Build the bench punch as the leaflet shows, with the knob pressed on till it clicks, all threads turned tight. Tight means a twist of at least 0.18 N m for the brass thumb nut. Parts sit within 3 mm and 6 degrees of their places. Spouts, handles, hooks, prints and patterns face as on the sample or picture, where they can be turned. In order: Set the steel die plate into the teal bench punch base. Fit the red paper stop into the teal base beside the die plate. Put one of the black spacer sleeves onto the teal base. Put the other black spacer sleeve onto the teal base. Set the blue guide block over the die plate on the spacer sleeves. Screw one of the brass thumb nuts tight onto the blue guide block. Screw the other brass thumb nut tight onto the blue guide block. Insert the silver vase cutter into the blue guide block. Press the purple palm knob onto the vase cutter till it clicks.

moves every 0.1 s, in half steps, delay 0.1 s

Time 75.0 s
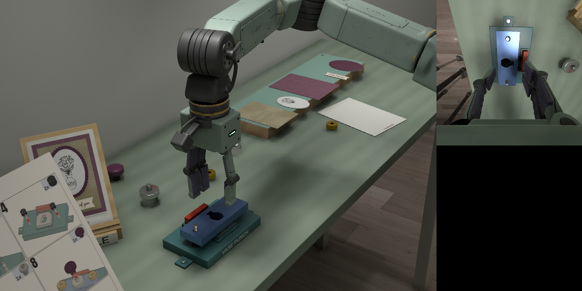C530 R492642468500600500420500560051e538586544

R508500585500478500500
R504508600500472500500
R496510606499468498500
R487506607499466498500
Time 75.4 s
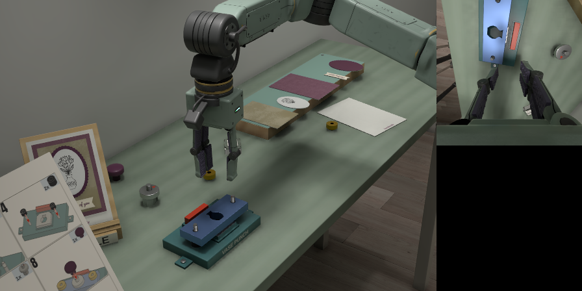C530 R494642486500600500410500544043e547588556

R482502603502464499500
R479500603502462499500
R483500590502466499500
R487502575501472502500
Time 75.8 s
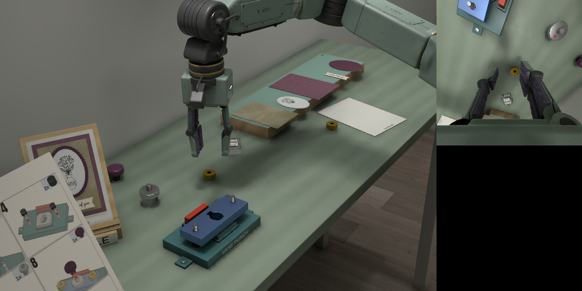C530 R489642510501600500402501517043e558592567

R493508549501480502500
R496512530500486500500
R496516512
R500516503
